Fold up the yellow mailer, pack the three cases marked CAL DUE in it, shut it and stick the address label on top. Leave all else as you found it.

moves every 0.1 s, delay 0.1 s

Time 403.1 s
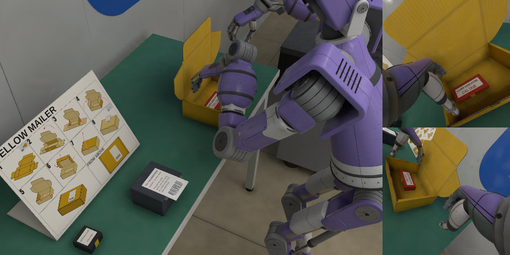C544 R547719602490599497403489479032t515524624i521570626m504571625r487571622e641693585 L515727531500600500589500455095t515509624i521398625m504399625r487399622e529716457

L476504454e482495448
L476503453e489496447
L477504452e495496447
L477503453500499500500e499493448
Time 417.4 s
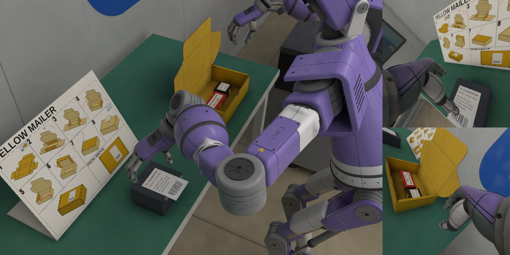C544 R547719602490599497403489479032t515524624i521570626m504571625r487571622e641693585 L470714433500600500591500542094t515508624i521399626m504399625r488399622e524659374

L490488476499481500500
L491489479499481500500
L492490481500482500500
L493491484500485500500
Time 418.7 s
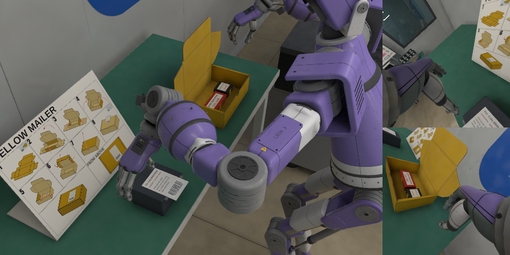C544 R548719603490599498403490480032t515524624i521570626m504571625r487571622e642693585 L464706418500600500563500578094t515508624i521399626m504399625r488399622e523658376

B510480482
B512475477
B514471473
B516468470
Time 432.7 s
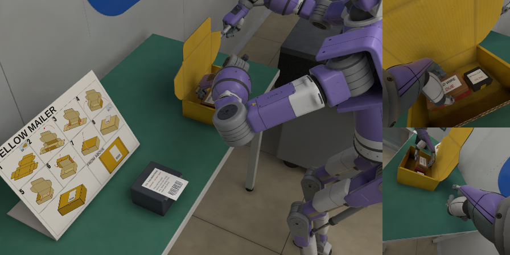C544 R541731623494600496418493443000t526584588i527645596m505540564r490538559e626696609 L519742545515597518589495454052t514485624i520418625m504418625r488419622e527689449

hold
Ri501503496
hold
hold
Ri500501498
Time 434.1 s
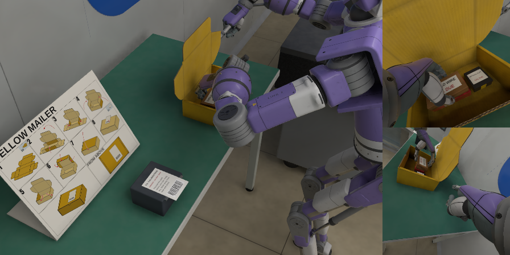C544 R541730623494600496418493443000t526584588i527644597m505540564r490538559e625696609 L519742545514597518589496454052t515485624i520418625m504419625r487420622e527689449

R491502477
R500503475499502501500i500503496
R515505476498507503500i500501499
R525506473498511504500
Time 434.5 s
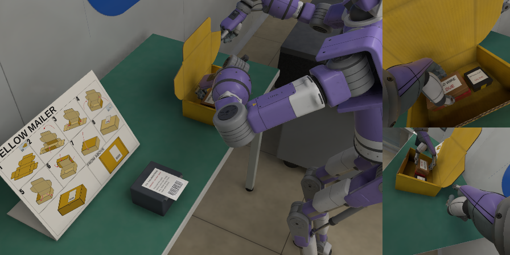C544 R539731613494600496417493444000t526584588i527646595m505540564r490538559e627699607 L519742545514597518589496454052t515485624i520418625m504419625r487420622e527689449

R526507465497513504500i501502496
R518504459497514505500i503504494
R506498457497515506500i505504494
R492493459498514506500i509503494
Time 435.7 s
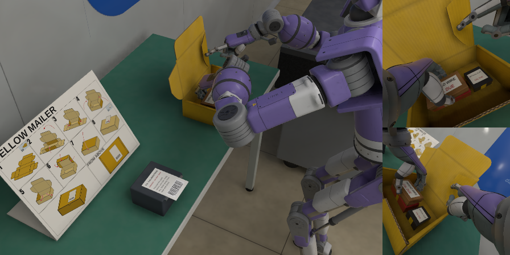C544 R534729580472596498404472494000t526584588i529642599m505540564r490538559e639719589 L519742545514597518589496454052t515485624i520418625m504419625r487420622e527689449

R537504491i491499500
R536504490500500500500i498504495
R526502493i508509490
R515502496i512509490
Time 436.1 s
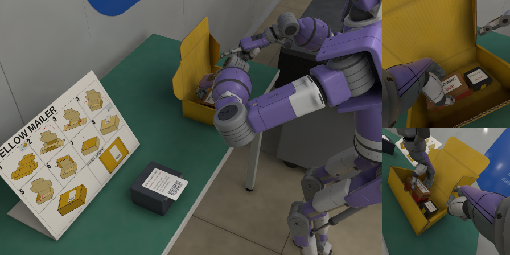C544 R549731576472596498404472495000t526584588i517640600m505540564r490538559e654718588 L519742545514597518589496454052t515485624i520418625m504419625r487420622e527689449

Ri509502497
Ri503497503
Ri499496505
R500500500 Lt501461488i500522497m500511498
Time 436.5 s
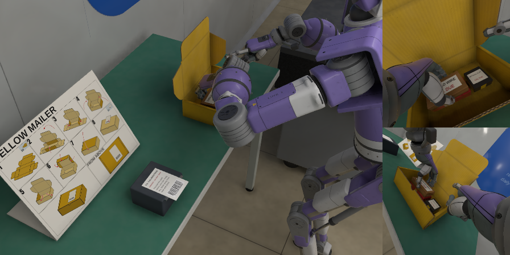C544 R553731575472596498404472495000t526584588i529646594m505540564r490538559e658717587 L519742545514597518589496454052t515485624i520418625m504419625r487420622e527689449

hold
hold
L501507499t500476495i500513499m500507499r501504499
Lt500496500i500502500m500501500r500501500
L501506499t500501500i500499500m500499500r500499500
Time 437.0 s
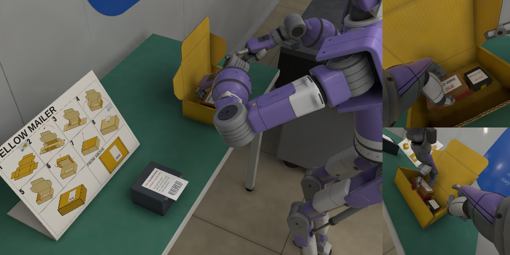C544 R553731575472596498404472495000t526584588i527644597m505540564r490538559e658717587 L519742545514597518589496454053t515486624i521418625m504419625r488420621e527689449

L501503499t500501500i500498500m500498500r500498500
L503493499t500501500i500498500m500498500r500498500
R500500500 L504483498t500502500i500498500m500498500r500497500
L505474496t500509500i500493500m500493500r500493500
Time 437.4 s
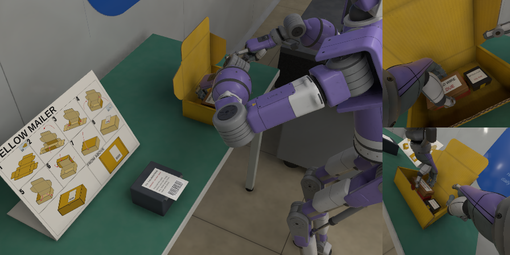C544 R553731575472596498404472495000t526584588i527644597m505540564r490538559e658717588 L520741545515597518589495454058t515488624i521415625m504416625r487417621e527689449

L505469493499501500500t500511500i500489500m500489500r500489500
L499474484499506502500i500492500m500491500r500492500e495481482
L493483474499511503500t500503500i500498500m500497500r500497500
L488492467499513503500i500503500m500502500
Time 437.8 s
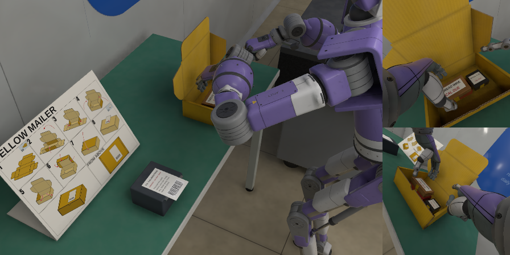C544 R553731575472596498404472495000t526584588i527644597m505540564r490538559e658717588 L520729539514598516586497449078t515499624i521405625m504406625r487407622e525683445

R500500499500500499500 L485497465499515504500
R499500496501499496500 L483500463498517504500
R498500493501498493500 L481501462498517504500
R496500489501496489500 L479500462498517504500
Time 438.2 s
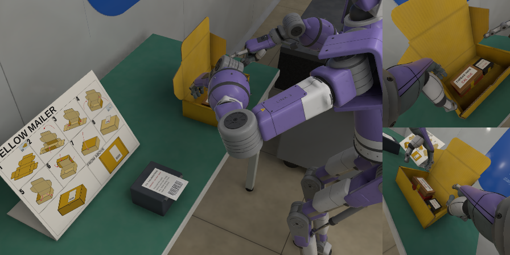C544 R553731574476597499403476493000t526584588i527644597m505540564r490538559e657717588 L514728523511599511572500430075t515498624i521408625m504408625r487408622e528676427

R494500485502495485500 L479500463498517505500
R493500484502495484500 L478500464499517505500
R492499484502494483500 L478500464498518505500e512483478
R491499485502494483500 L477499465498518505500
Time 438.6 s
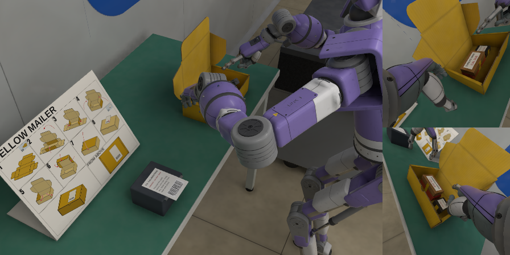C544 R551731567498600500401498486000t526584588i527644597m505540564r490538559e642717591 L504728507506600507551503414075t515498624i521408625m504408625r487408622e535669413

R489500486502495483500 L475499468499517505500
R487502489503496484500 L472501475499517504500
R485502491503495484500 L467502482499518503500
R484502492503495485500e458487496 L462505491501518502500
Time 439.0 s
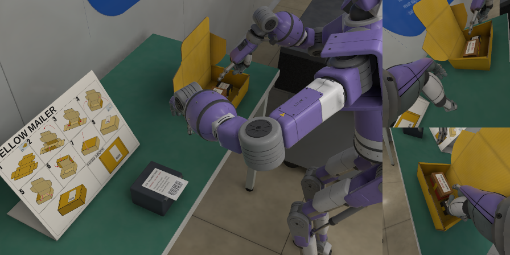C544 R547731562523597505405524479000t526584588i527644597m505540564r490538559e621714590 L492728494500600504527504404075t515498624i521408625m504408625r487408622e538665408

R484504493503496486500e464483500 L459506498502517501500
R491509497502498491500e482486505 L467506502501513500500
R499513500e499492508 L477504502501508501500
R503515501500500500500e507499506 L489502501501504501500
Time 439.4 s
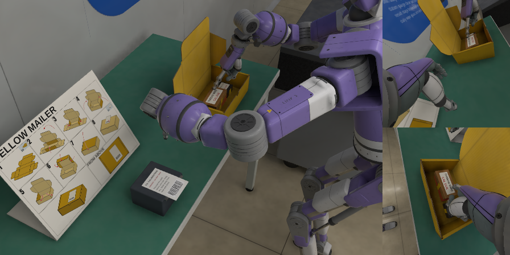C544 R542734560540591511412541476000t526584588i527644597m505540564r490538559e607708590 L476730493501600507504507400075t515498624i521408625m504408625r487408622e531670419

R503514500
R503511500i499498502
Ri499495505
Ri500491510
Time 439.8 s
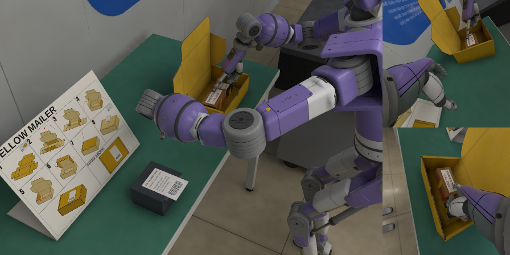C544 R543737560536593510411538475000t526584588i527647592m505540564r490538559e610708592 L475730493500600507502507400075t515498624i521408625m504408625r487408622e529671422

hold
Ri501494508
hold
hold
Ri500491510 L498500501
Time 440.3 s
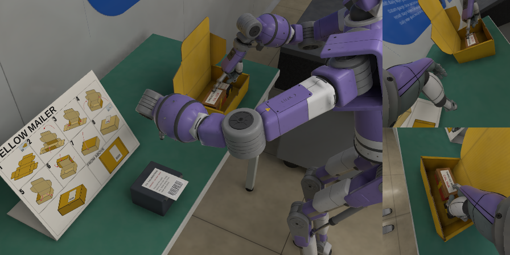C544 R543737560535593509410536475000t526584588i527646594m505540564r490538559e610708592 L475730493500600507502507400075t515498624i521408625m504408625r487408622e529671422

Ri500489511
Ri499489511
Ri499489511
Ri499489511
Ri499490510 Lt500484500i500498501m500512500r500515500
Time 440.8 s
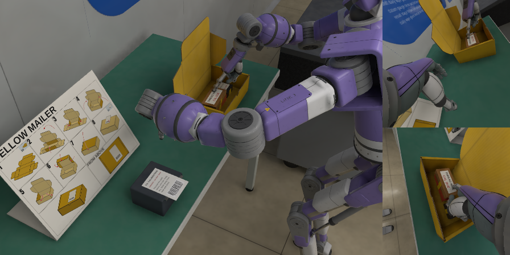C544 R543737560535593509410536475000t526584588i527644596m505540564r490538559e610708592 L474730493500600507502507400075t515498624i521408625m504408625r487408622e529671423

Lt500471500i501484496m499509502r498513501
Ri499491509 Lt499469499i502484497m500515498r498516499
Ri500492509 Lt503465492i503485496m500515497r499515497
Lt506465485i503485494m501515496r501515497
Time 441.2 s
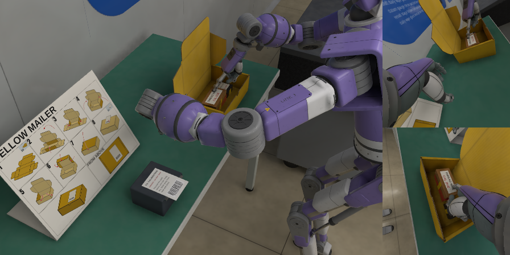C544 R543737560535593509410536475000t526584588i527644596m505540564r490538559e610708592 L474730493500600507502507400052t515474625i522395623m503419626r486422622e529671423

Ri500493508 Lt507467481i502487494m501514495r501514496
Ri500491509 Lt507472478i501488494m501514494r502514495
Ri500490510 Lt506478478i501490493m501513493r502513494
Lt504483482m500512492r502513493
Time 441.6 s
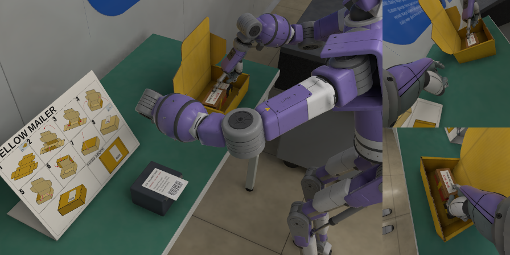C544 R543737560535593509410536475000t526584588i527645596m505540564r490538559e610708592 L474730493500600507502507400009t522433605i525378616m505439619r487441617e529671423

Ri500489511 Li500494496m500512492r501512492
Lm500511491r501511492
Ri499489511 Li500494496m501510491r502510491
Lt504501500i501494495m500509490r502510490
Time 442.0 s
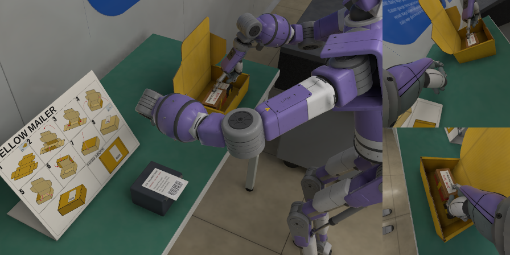C544 R543737560535593509410536475000t526584588i527644596m505540564r490538559e610708592 L474730493500600507502507400000t527416588i525372612m505455609r489457607e529671423

L502501504i501495495m500508489r501509490
L507501511i501495495m500508489r501508490
Ri499489511 L512502517t499500500i501494493m500507489r501507489
L517502521t497500500i501492491m500506489r501506489
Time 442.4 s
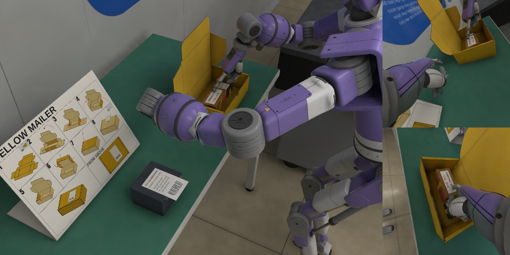C544 R543737560535593509410536475000t526584588i527644596m505540564r490538559e610708592 L476731495500600507502507400000t530417588i526366607m505466595r491469595e529671423

L523503516501497500500i501493492m500504490r501505489
L530504504502494500500t498500500m500502492r500503491e511494478
L537506497503490501500t498500500i501496496m500500494r500501493e517491469
L544507499505487501500i502498498m500499495r500499495e520492468
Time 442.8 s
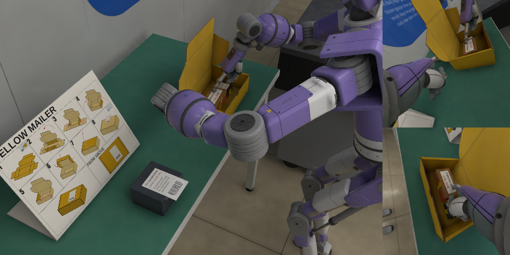C544 R542737560535593509410536475000t526584588i527644597m505540564r490538559e610708592 L486732501499600508507508401000t527417588i526358598m505472582r492476581e531670418

L545505508506486501500i504499499m500498496r500499495
L538500518506486501500i505500500m500498496r500498496
Ri501490510 L530495526505487501500i508500500m500498496r500498496
L520490533505489502500i511499498m500498496r500498496
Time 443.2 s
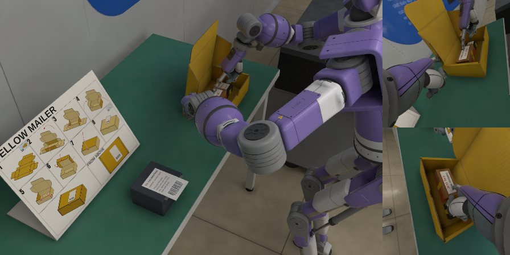C544 R543737560535593509410536475000t526584588i526643597m505540564r490538559e610709592 L503734504495599515529516406000t526416587i524358598m505470576r492474574e538668408

L509488537505489502500i512498496m500498496r500498496
L498492537505488502500i509496494m500497496r499498496
Ri501490509 L492496533504488503500i501495495m500497497r499498496
L492500523503491503500i491496496m500497497r499498496
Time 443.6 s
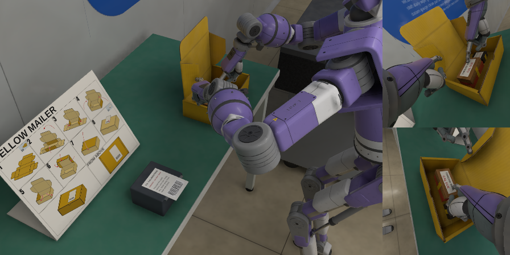C544 R543737560535593509410536475000t526584588i527643597m505540564r490538559e610709592 L508729519490597521545524414000t526416587i535357597m505467571r491472569e535675415

Ri500491509 L498502512502494502500i488499499m500497497r500497497
Ri500492509 L509502496i489497497m500497497r500497497
Ri499494507 L521503484500499500500i489496493m500497497r500497497
L528504477i491496493m500497497r500497497
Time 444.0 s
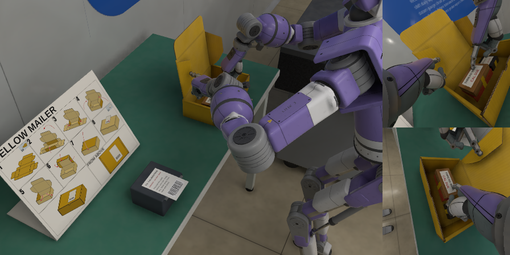C544 R543737560535593509410536475000t526584588i527644596m505540564r490538559e610709592 L509729524485596523552528419000t526416587i526355596m505463567r491468564e535680418

Ri498493508 L529504476i497496494r500497497
L524503481i508496494r500497497
Ri499492509 L515502489i512496495r499497498
Ri500493507 L506502495i510500500
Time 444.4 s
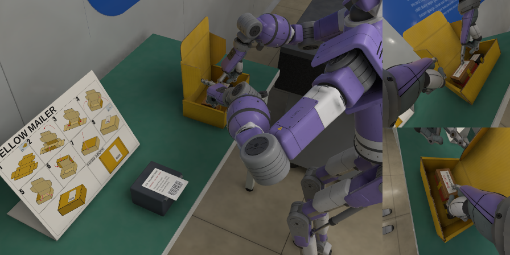C544 R543737560535593509410536475000t526584588i526644596m505540564r490538559e610709592 L521731514484596524552528420000t526416587i520351590m505460564r491464560e541679409

Ri501496505 Li503502502
Ri502497502 Li499503504
Ri502498502
Ri503503496 Li499499498
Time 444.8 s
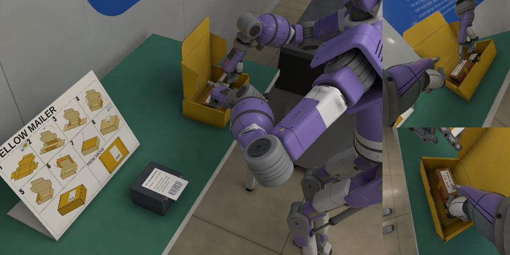C544 R543737560535593509410536475000t526584588i527645595m505540564r490538559e610709592 L522731513485596523552528420000t526416587i528355595m505460564r490462559e542678407

Ri503504494
R502505500i502504494 L500500500500500499500
R503498500501501498500i501504494 L502499498500499497500
R505491500500501500500i499503494 L504497494501499495500
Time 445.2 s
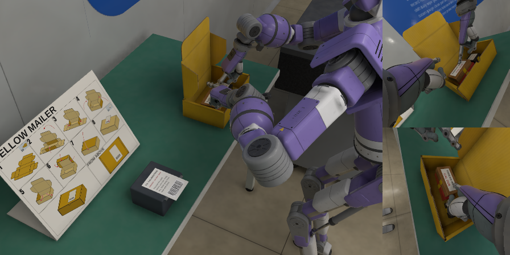C544 R543738560536593509411537476000t526584588i529649590m505540564r490538559e610709592 L522731513485596523553527419000t526416587i527356597m505460564r490462559e542678407

R509481501499502504500i498502497 L504496490502499492500
R513476505497504507500i498498504 L502495486502500490500
R520481514494507509500i499496505 L497495482503500489500
R525488523491508509500i500495507 L492495479504500489500
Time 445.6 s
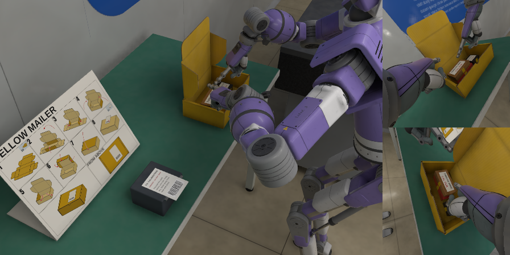C544 R547731561530595506407531478000t526584588i527650588m505540564r490538559e614708595 L524729509496597525556523421000t526416587i527356597m505460564r490462559e544673403

R527492528489509509500i500495506 L490494479504501488500
R526494528489509509500i500497504 L489494483504501489500
R523494528488509508500 L485494492504500490500
R520495528487508508500 L482494502505501489500
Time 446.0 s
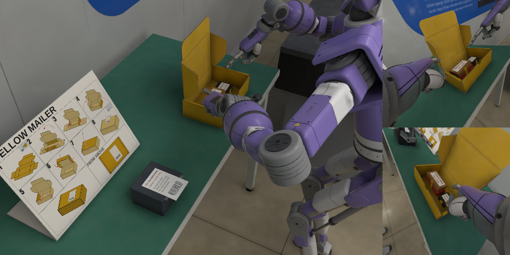C544 R557726571516598488402514488000t526584588i527644596m505540564r490538559e637708601 L521726501512594531559518421000t526416587i527356597m505460564r490462559e549665397

R516496526487507508500 L480493512505501489500
R511496525487507508500 L478493517505501489500e483507517
R500495522487506506500 L476492518506501488500
R487495517487503504500 L476492519506501488500
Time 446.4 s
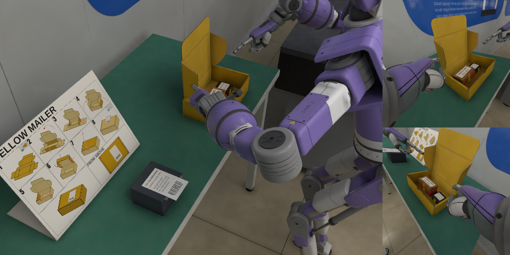C544 R564724582500595467400500498000t526584588i527644597m505540564r490538559e658704602 L512723505528588538561514422000t526416587i527356597m505460564r490462559e544666402

R472494515486501503500 L475492519506501488500
R460493514485501503500 L475491519506501489500
R455492513484500503500 L478492518506501490500
R455492512484500502500 L483494516505501491500
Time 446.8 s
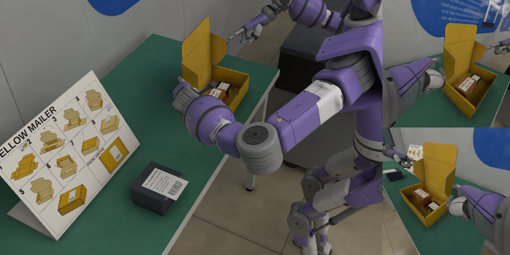C544 R553720589494585448400494502000t526584588i527644597m505540564r490538559e648707602 L502719513543578545561511422000t526416587i527356597m505460564r490462559e536672412

R460493509486500502500 L492495517503500493500
R468495502490500502500 L499497519502500496500
R476497489494500501500 L506499520e493500511
R482498479 L510500521
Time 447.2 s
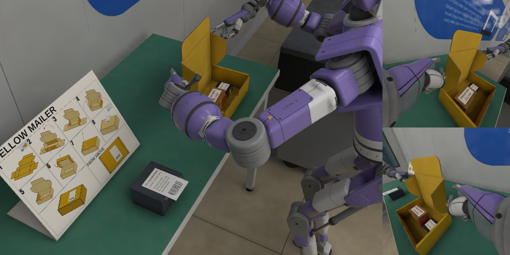C544 R535717591493572431400492502000t526584588i527644597m505540564r490538559e629707601 L498716521552570548561508422000t526416587i527356597m505460564r490462559e532676420

R487500478500501501500 L509500516
R493500482 L507500510
R503501487 L511501502t501500499
R512501488t502499498 L516501496t503502499
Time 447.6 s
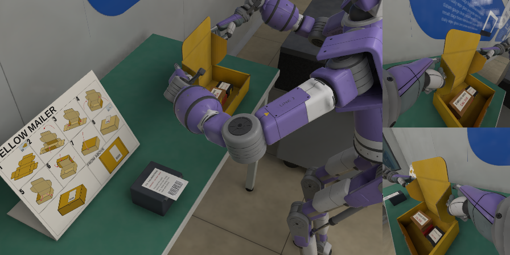C544 R529716583491570430400491503000t526584587i527644597m505540564r490538559e625709598 L501716528552570549562508422000t526416587i527356597m505460564r490462559e530676423

R520502487t502496501 L522502492t502504501
R523504486t501494503 L525504490t501506503i501496495
R523508486t500493503 L526508489t500505502i501496494
R522513488 L523513490t500503500i501496494
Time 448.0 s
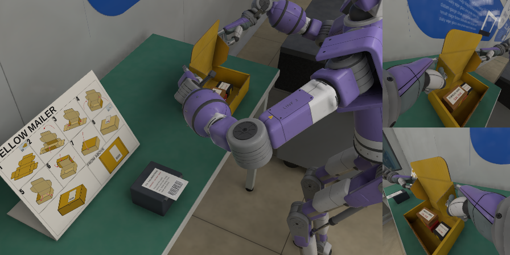C544 R537717578491570430400491503000t527581587i527644597m505540564r490538559e633712597 L510717525552570549562509422000t528420587i527355595m505460564r490462559e534675417

R521517489t501499497 L521517490t501499495i501496494
R520518490t502505492 L520519489t502495491
R521518492t503509486i500499501 L519518488t503492486i501497494e508499490
R521518494t504511483i499498503 L517517487t503492489i501500499
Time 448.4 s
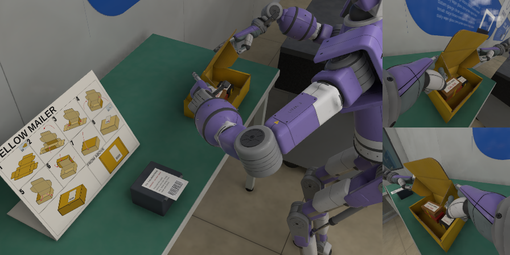C544 R546723573491570430401490503000t528578585i527644596m505540564r490538559e644715594 L520724520552570549562509422001t529420583i528350588m505460564r490462559e538676411

R518515496t501506495i499497504 L514513488t499497502i500502503
R515512497t497500507i498496504 L508508489499500501500t496501510i499502503
R511511497t495497513i498498502 L493496488499500503500t495502512
R507511497t496497511i498499500 L479484486498499506500i499500500
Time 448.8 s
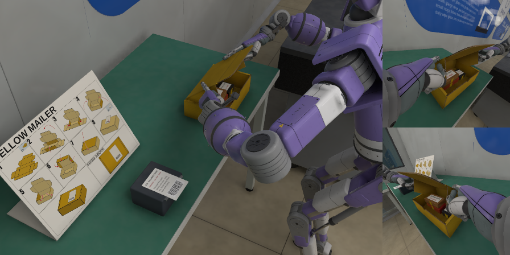C544 R554730571491571430401490503000t530587575i527643598m505540564r490538559e653716591 L526729515551571549562509422000t529414579i528353592m505460564r490462559e541675407

R504511497t497498507e503505494 L471477485495498509500t498501504i499500500
R502510498t500497504i497499501 L472477485494497510500i501500500
R501506499t502496501 L483486491i501500500
Rt501494503i496498503 L494495497
